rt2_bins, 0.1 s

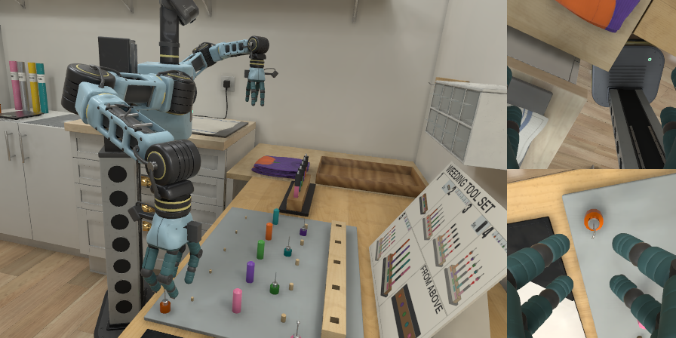R 64 -687 80, 0 0 -100, 58 81 0, 30, tips 18 -23 131, 19 23 131, -19 23 131, -19 -23 131. L 393 223 299, 0 0 -100, 0 -100 0, 112, tips 19 66 131, 19 -66 131, -19 -66 131, -19 66 131. Base. Camera 66 -1250 466, 22 93 -29, 98 -21 6

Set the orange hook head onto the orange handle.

0 128 128 120 128 128 128 186 128 128 128 128 128 128 128 128 128 128 128 128 128 128 128 128 128 128 0 128 128 128 128 128 128 128 128 128 128 128 128 128 128 128
